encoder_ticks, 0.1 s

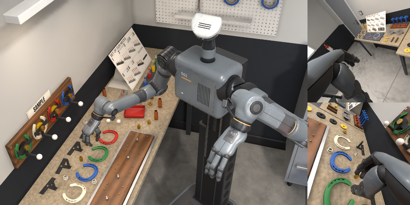R joints -15 25 7 114 25 -64 4, 465 -416 982, -2 0 -100, 100 -7 -2, 28, tips 17 25 123, 26 69 125, 6 69 125, -13 40 66. L joints 14 85 27 123 86 -96 34, 475 380 1430, 0 0 -100, -100 0 0, 96, tips 17 13 122, 29 -106 123, 6 -107 125, -18 -107 121. Torso joints 857. Base. Camera 1171 786 2318, -55 -56 -63, -70 72 -3
1882,2335,2127,3339,2327,1320,2094,28,17,25,123,26,69,125,6,69,125,-13,40,66,2204,3012,2358,3445,3026,951,2431,96,17,13,122,29,-106,123,6,-107,125,-18,-107,121,857,0,0,2048

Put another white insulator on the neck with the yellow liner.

1875,2335,2129,3347,2328,1321,2093,27,17,25,123,26,69,125,6,68,125,-13,41,66,2198,3005,2372,3452,3026,943,2432,96,17,13,122,29,-106,123,6,-107,125,-18,-107,121,857,33,0,2042
